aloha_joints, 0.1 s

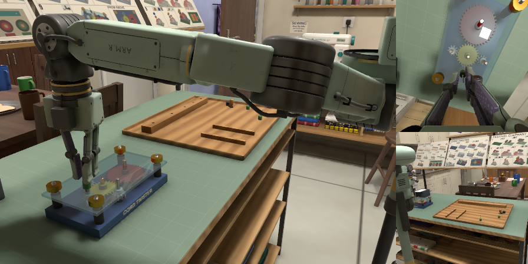R joints -78 106 89 73 74 95 75, 687 388 102, 0 -1 -100, -95 -33 0, 14. Torso joints 604. Base. Camera 249 752 384, 43 -83 -36, -88 -47 0
[-1.363, 1.859, 1.559, 1.278, 1.291, 1.661, 1.309, 0.12, 0.604, 0.000, 0.000, 0.000]

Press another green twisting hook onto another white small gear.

[-1.364, 1.861, 1.557, 1.277, 1.290, 1.664, 1.310, 0.12, 0.604, 0.000, 0.000, 0.000]
